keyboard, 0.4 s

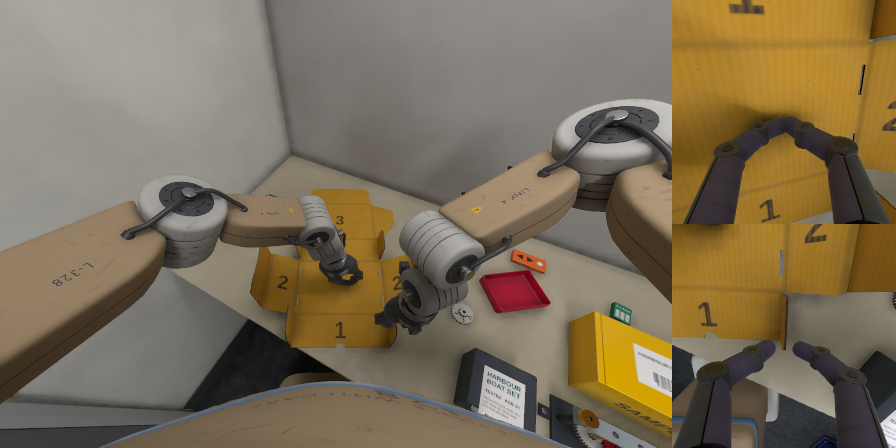R 135 558 163, 0 100 7, 100 0 -1, 16, tips 0 -17 146, 0 16 147. L 34 643 301, 25 96 7, 97 -25 -1, 0, tips 0 7 146, 0 -4 144. Base. Head 0 52. Camera 660, 0 79 62, 100 0 0

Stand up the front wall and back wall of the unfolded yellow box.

R> a1 f28 x11 thumb 0 6 0 index 0 -5 0 L> thumb 0 -14 -10 index 0 19 -16
